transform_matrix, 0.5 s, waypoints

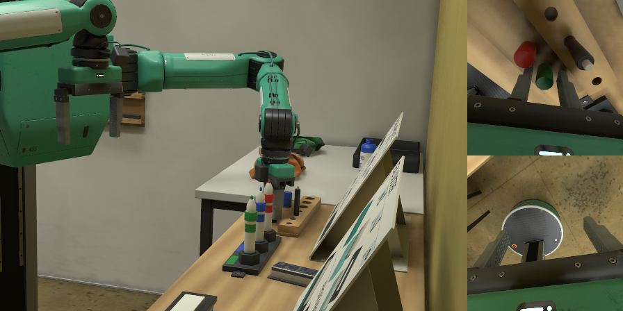R 458 -201 255, 0 0 -100, 0 -100 0, 110. L 554 277 32, 0 0 -100, 86 -52 0, 37. Base. Camera 1360 -1026 453, -57 80 -19, 81 58 4
right matrix: 1.000 0.000 -0.002 0.458 0.000 -1.000 0.000 -0.201 -0.002 0.000 -1.000 0.255; gripper: 0.110
left matrix: 0.516 0.857 -0.003 0.554 0.857 -0.516 -0.002 0.277 -0.003 -0.001 -1.000 0.032; gripper: 0.037
base: 0.000 0.000 0.000

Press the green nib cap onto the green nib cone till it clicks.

right matrix: 1.000 0.000 -0.003 0.458 0.000 -1.000 0.000 -0.201 -0.003 0.000 -1.000 0.255
left matrix: 0.516 0.857 0.001 0.554 0.857 -0.516 0.001 0.278 0.001 0.000 -1.000 0.032; gripper: 0.013
